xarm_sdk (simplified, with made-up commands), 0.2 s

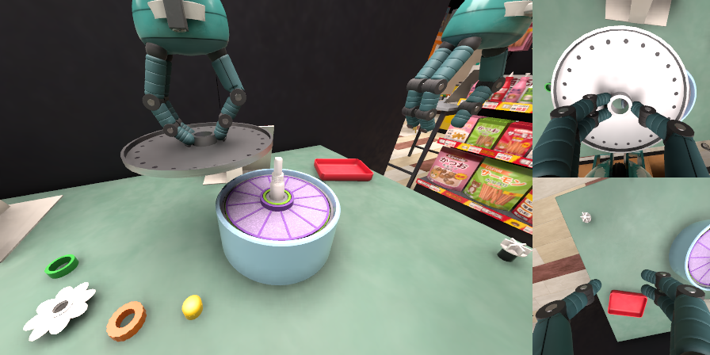R 420 -330 195, 0 0 -100, -1 100 0, 55, tips 0 -36 146, 12 35 147, -12 35 147. L 448 22 185, 1 -1 -100, 1 -100 1, 25, tips 0 21 145, 12 -21 146, -12 -20 146. Base. Head -11 30. Camera 196 -17 251, 85 -16 -50, -19 -98 0
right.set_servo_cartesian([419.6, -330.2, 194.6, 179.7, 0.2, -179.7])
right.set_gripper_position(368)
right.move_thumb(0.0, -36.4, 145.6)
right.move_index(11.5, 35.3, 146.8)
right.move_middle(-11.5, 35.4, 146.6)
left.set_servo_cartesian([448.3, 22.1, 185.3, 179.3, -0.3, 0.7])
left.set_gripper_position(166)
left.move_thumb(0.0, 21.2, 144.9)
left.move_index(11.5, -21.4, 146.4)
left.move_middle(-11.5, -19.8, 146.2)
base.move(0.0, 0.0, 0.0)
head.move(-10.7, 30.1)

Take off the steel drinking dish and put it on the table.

right.set_servo_cartesian([419.5, -330.4, 194.7, 179.8, 0.2, -179.7])
right.set_gripper_position(371)
right.move_thumb(0.0, -36.6, 145.6)
right.move_index(11.5, 35.7, 147.0)
right.move_middle(-11.5, 35.1, 146.6)
left.set_servo_cartesian([461.9, 67.4, 167.3, 179.5, -0.2, 0.6])
left.set_gripper_position(65)
left.move_thumb(0.0, 1.5, 137.0)
left.move_index(11.5, -4.4, 140.5)
left.move_middle(-11.5, -5.2, 141.3)
base.move(-0.1, -0.2, 0.0)
head.move(-10.5, 30.0)
